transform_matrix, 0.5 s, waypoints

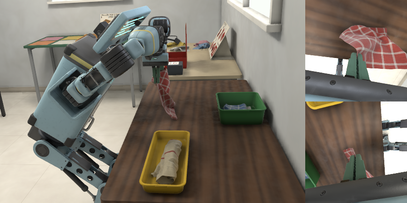R 418 -129 217, 0 1 -100, -100 -1 0, 2. L 422 90 217, 0 -14 -99, 0 -99 14, 2. Base. Camera 592 -1517 645, -13 93 -35, 99 12 -6
right matrix: 0.006 -1.000 -0.002 0.418 -1.000 -0.006 0.006 -0.129 -0.006 0.002 -1.000 0.217; gripper: 0.002
left matrix: 1.000 0.004 0.004 0.422 0.004 -0.990 -0.143 0.090 0.003 0.143 -0.990 0.217; gripper: 0.002
base: 0.000 0.000 0.000

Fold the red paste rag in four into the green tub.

right matrix: 0.005 -1.000 -0.002 0.430 -1.000 -0.005 0.005 -0.131 -0.005 0.002 -1.000 0.310; gripper: 0.003
left matrix: 1.000 0.001 0.010 0.433 0.003 -0.985 -0.171 0.097 0.010 0.171 -0.985 0.310; gripper: 0.003
